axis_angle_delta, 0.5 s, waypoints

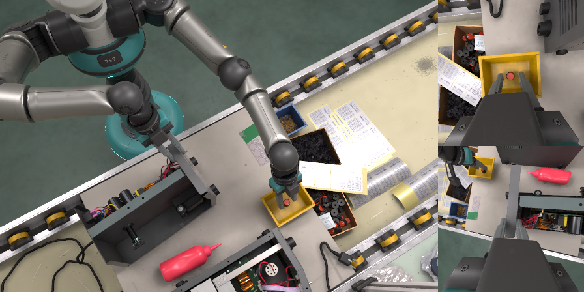R 431 85 305, 33 26 -91, 25 -95 -18, 21. L 621 341 124, 33 7 -94, 17 -99 -1, 34. Camera 748 79 1179, -32 12 -94, 36 93 0

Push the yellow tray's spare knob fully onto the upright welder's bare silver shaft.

right position: 0.1 0.0 0.0; rotation: -0.74 -0.11 0.66 0.3; gripper: 0.0
left position: 0.1 0.1 -2.0; rotation: 0.12 0.29 0.95 0.4
